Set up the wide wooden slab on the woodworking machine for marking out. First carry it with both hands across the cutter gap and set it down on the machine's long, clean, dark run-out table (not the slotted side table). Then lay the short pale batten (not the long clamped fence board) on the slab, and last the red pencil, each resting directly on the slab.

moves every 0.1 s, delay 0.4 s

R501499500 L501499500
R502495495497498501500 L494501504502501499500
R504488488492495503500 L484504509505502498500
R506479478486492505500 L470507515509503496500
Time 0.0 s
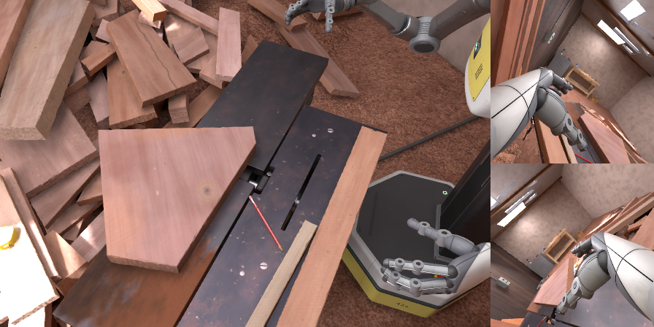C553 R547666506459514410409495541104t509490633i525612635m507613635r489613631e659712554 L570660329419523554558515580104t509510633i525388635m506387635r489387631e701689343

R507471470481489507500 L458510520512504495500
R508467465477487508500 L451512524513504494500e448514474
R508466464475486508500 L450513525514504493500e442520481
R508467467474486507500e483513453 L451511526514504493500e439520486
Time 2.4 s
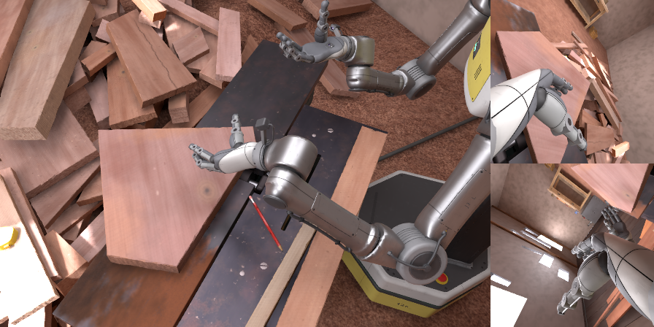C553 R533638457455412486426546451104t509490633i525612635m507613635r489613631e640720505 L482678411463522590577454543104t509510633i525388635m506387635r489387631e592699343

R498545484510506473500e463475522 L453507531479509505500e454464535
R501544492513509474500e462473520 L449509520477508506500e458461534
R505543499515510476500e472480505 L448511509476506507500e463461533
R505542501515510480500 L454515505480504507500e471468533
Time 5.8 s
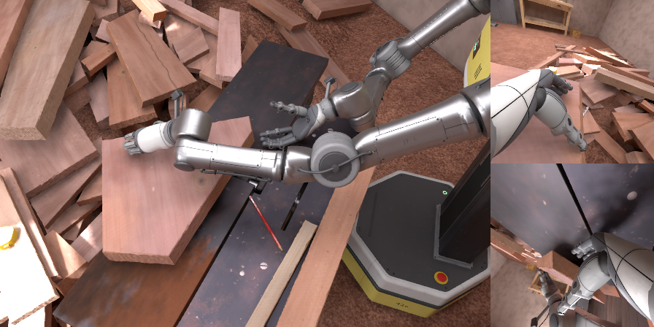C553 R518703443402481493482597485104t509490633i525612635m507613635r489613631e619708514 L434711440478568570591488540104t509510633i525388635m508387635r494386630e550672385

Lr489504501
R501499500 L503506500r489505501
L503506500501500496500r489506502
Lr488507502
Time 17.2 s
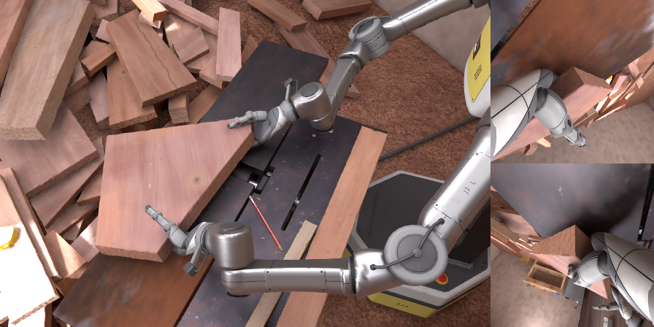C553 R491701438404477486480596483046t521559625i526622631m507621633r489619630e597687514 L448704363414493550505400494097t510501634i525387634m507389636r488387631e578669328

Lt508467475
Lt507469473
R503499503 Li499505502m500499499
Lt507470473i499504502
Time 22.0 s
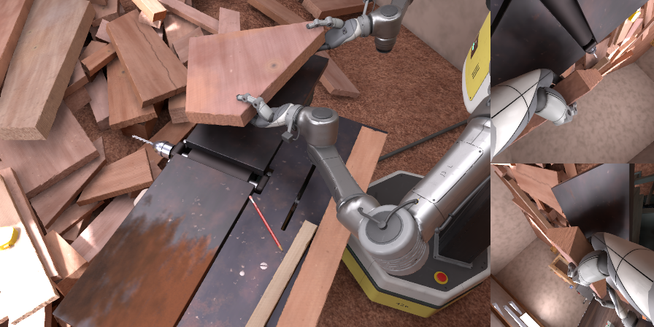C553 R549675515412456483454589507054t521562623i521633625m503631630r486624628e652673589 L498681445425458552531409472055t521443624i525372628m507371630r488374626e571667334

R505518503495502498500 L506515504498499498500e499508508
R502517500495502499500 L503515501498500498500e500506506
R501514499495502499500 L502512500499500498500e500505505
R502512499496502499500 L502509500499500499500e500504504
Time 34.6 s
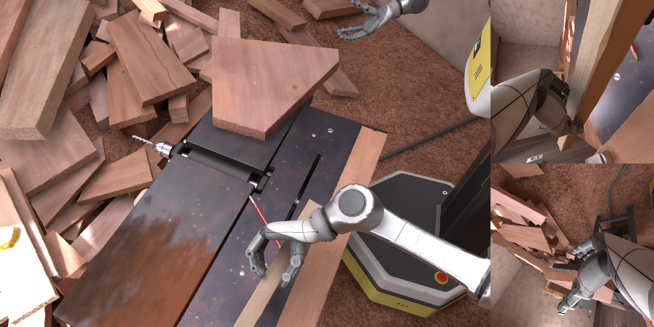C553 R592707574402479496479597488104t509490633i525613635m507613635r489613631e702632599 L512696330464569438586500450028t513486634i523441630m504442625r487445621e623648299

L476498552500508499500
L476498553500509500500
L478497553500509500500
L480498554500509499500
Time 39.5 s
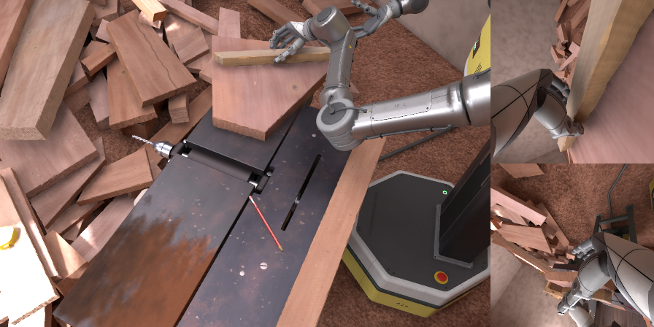C553 R592707574402478496479597488104t509490633i525613635m507613635r489613631e702632599 L527709524430570486509490401032t512488634i523439630m504441626r487444621e562684421

L494458487t500501500i501481503m502480506r501479506
L494463485t499503500i501484502m502482504r501481504
L495473488t499506500i501486501m501484502r501483502
L497485493t499508500i500488500m501486501r501484501
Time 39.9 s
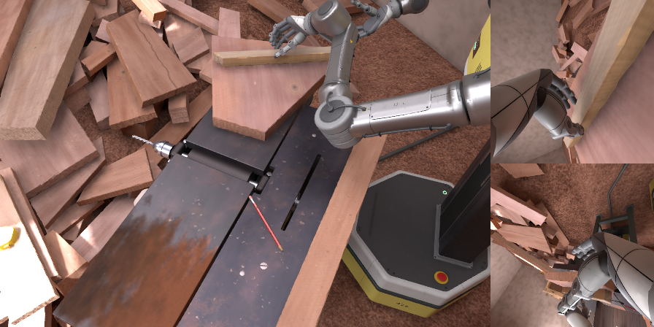C553 R592707574402478496479597488104t509490633i525613635m507613635r489613631e702632599 L527702524430570486509490401043t512489634i523429633m504431630r487434626e560682421

L499493497500500501500t499505500i500492500
L501498499
hold
hold
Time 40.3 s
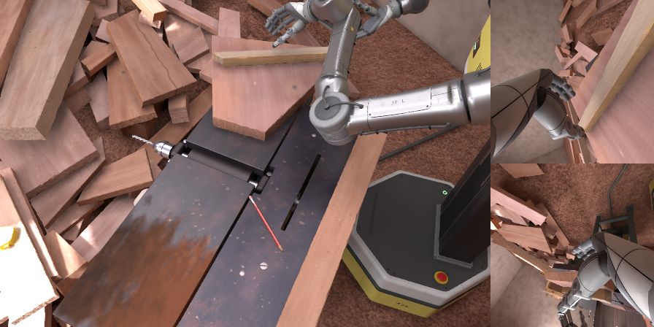C553 R592707574402478496479597488104t509490633i525613635m507613635r489613631e702632599 L524689519430570487509490401070t511493634i525407636m506408635r488408631e556676419

hold
L501500498
hold
L500499498
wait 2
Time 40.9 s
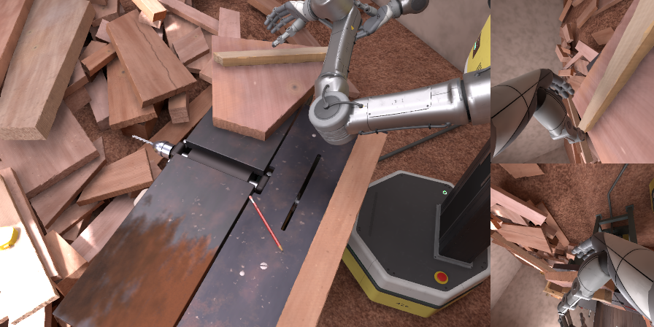C553 R592707574402478496479597488104t509490633i525613635m507613635r489613631e702632599 L524688519429569487509490401080t511497634i525401636m507401635r489401631e555675418

hold
Li500499500m500501500
Lt500503500i498496500m499514497r500507500
Lt499508500i495491500m499538481r499534490
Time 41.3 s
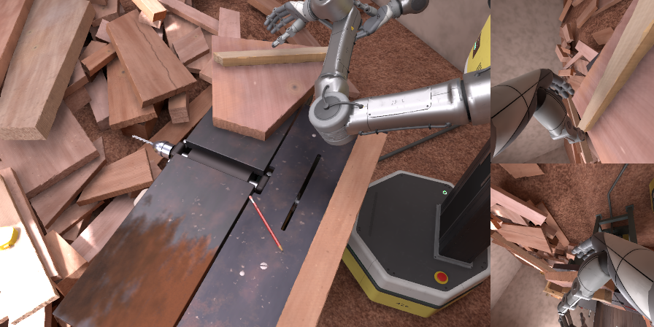C553 R592707574402478496479597488104t509490633i525613635m507613635r489613631e702632599 L524688518429569487509490401080t511497634i525401636m507401635r489401631e555676418

Lt498511500i493489499m500544460r500553464
Lt499509499i494492498m501532452r500543447
Lr502518458
Lr501503481
Lm500501496r501501493
Lr500499495
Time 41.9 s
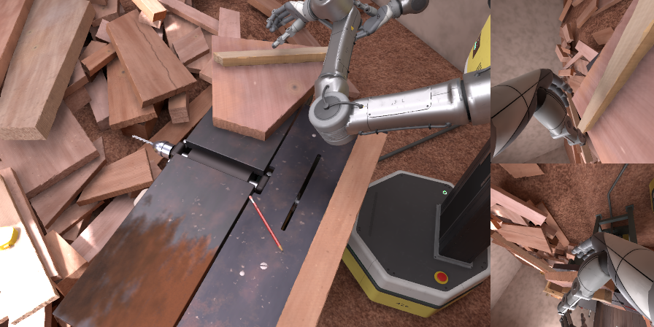C553 R592707574402478496479597488104t509490633i525613635m507613635r489613631e702632599 L524688518429569487509490401073t509505634i520391635m505440613r487439617e555676418

L497499493501498499500t501494501i500501500m500500499
L491499483503494499500t502491501i500505500
L483499470506490499500t502489501i500507500
L475499459508486499500t502490500i500504499e499509471
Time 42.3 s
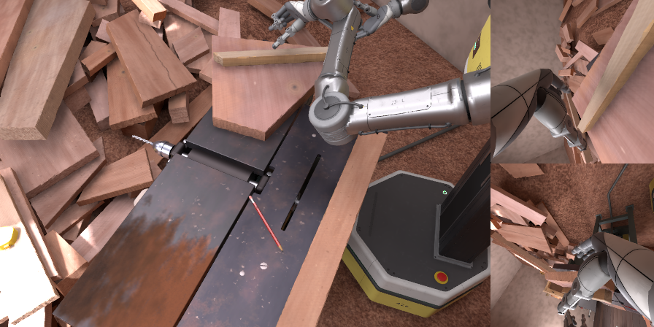C553 R592707574402478496479597488104t509490633i525613635m507613635r489613631e702632599 L524688518429569487509490401071t509510633i516392635m507453581r489458575e555676418

L471499452509484498500t502490498i500503498
L470499450509482498500t502490495i500505499
L471500449509482498500t502491492i499507496
L473500448509481499500t503491490i500509493
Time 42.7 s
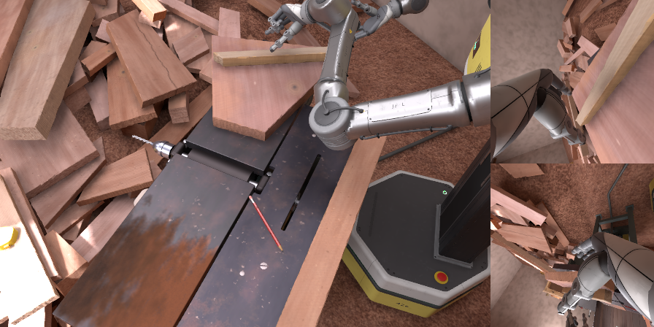C553 R592707574402478496479597488104t509490633i525613635m507613635r489613631e702632599 L520688512431571484516494402058t510501634i516399637m507453580r489456571e556678414

L475500446509481499500t502491493i500509490
L478500445509481499500t502491497i501509492
L480501444510481498500t501493499i500509495e509510469
L483502443510481498500i501510499e510509469
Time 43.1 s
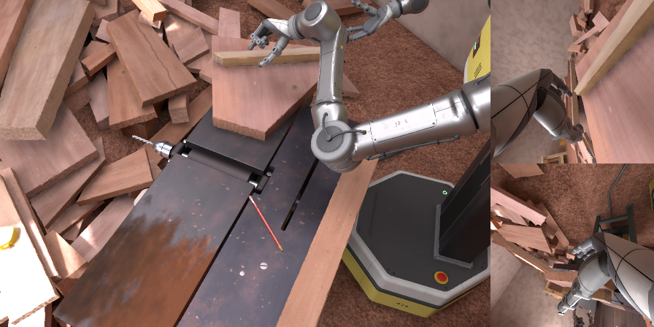C553 R592707574402478496479597488104t509490633i525613635m507613635r489613631e702632599 L509688493438576478539506408040t513487629i516407635m507453580r489456571e556682400

L486502443509481499500i501510500e512510470
L489503442509481499500t500498500i500505500e514511472
L491503442510480498500t501497500i501505500e516511473
L493504441510480498500t501496500
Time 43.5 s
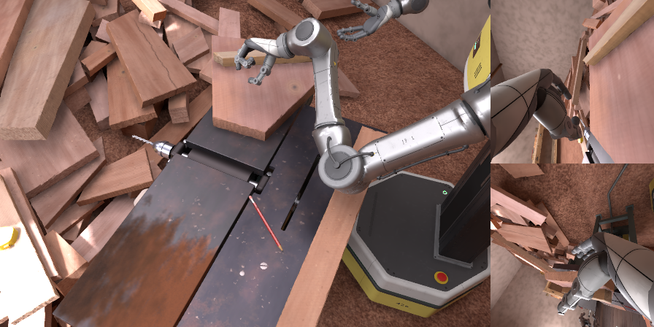C553 R592707574402478495479597488104t509490633i525613635m507613635r489613631e702632599 L499689470447580474562516423023t515476622i517419624m507453580r489456571e560688386

L497505441510480498500t501496500
L500506441510480498500t500498500i500503499
L503506441510480498500t501494498i501507497m500500498r500500498
L506506441510480498500t500498500i499500500m500499500r500501500
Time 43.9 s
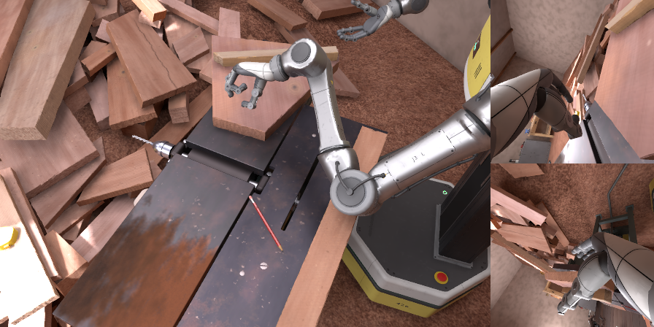C553 R592707574402478495479597488104t509490633i525613635m507613635r489613631e702632599 L495690447456586473580524446016t516473622i518428624m507453580r489456571e566692374

L509507441510479498500i499497501m500500501r500500501e523510478
L512508441510478497500
L516509443510478497500i500499500
L519509444511478498500
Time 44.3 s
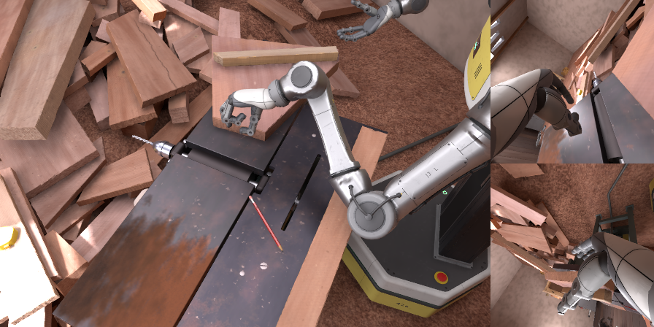C553 R592707574402478495479597488104t509490633i525613635m507613635r489613631e702632599 L494693426465590475591527470010t516469622i518432623m507453580r489456571e575697364

L521510446511479498500
L523512447511479497500
L522519455509481496500e528511491
L519528467507486495500
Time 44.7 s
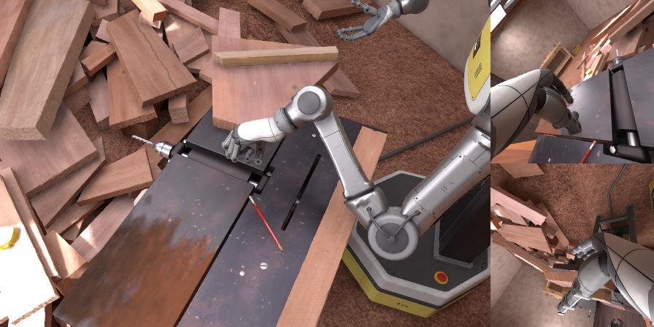C553 R592707574402478495479597488104t509490633i525613635m507613635r489613631e702632599 L499696399476595481596526506009t517468622i518431624m507453580r489456571e586702355

L514532480505492494500
L510530492504496495500
L506521498502499497500
L503510500
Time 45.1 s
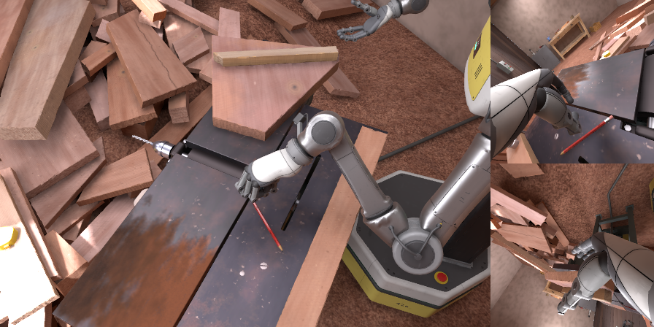C553 R592707574402478495479597488104t509490633i525613635m507613635r489613631e702632599 L508702379483598491591519537009t517468622i518431624m507453580r489456572e598707350

L501502500500500499500
hold
hold
hold
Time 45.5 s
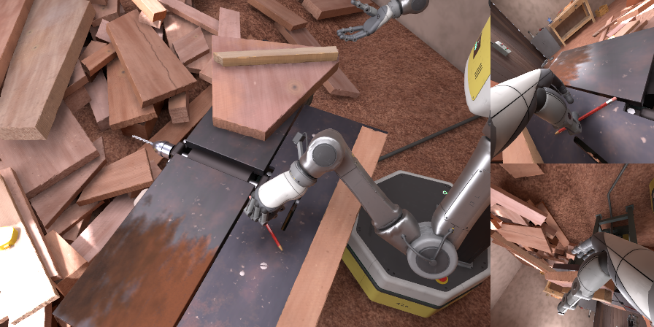C553 R592707574402479496479597488104t509490633i525613635m507613635r489613631e702632599 L513713374490599496589511545009t517468622i518431624m507453580r489456572e607711350

L500506499501500498500
L500513499503500495500
L500518499503499493500
L500517499503499494500
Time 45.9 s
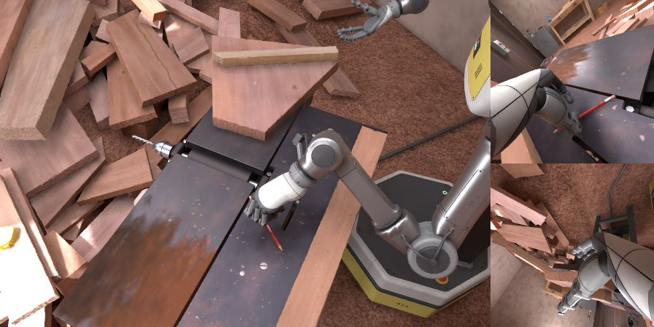C553 R592707574402478496479597488104t509490633i525613635m507613635r489613631e702632599 L513714374491599496589510545009t517468622i518431624m507453580r489456572e607711350

L500514499
L500510499501500499500
L501506499
hold
